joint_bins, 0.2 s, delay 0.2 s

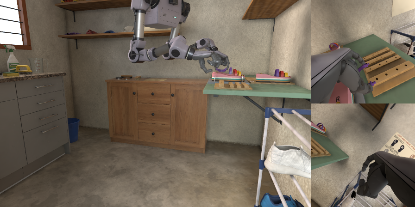R joints -13 1 120 39 -45 -42, 477 -176 989, 52 22 -83, 71 43 56, 12, tips 15 27 108, 23 65 110, 5 44 74, -11 40 66, -27 38 59. L joints -24 0 133 3 -67 26, 362 247 977, 13 -31 -94, -95 -33 -3, 40, tips 15 -8 125, 24 -81 126, 5 -45 63, -12 -42 56, -28 -40 51. Torso joints 587. Base. Camera 876 -1209 1049, -59 78 -22, 80 60 0

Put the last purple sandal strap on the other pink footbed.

131 127 110 189 141 64 33 128 128 128 128 128 128 128 128 128 128 128 128 128 128 128 130 128 124 128 142 102 66 128 128 128 128 128 128 128 128 128 128 128 128 128 128 128 128 128 128 128
